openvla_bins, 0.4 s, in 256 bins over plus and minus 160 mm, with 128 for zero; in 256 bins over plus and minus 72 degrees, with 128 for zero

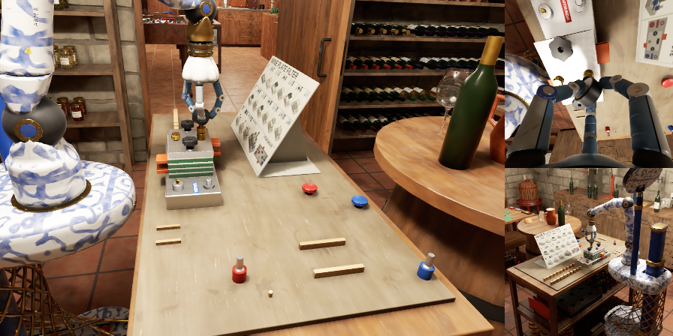R -130 -136 898, -5 89 45, 88 26 -41, 23, tips 0 -15 146, 22 13 145, -14 12 143. Base. Camera 479, 4 -89 -45

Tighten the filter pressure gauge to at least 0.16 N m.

128 128 128 124 203 166 16 128 128 128 128 127 129 128 127 129 128 128 128
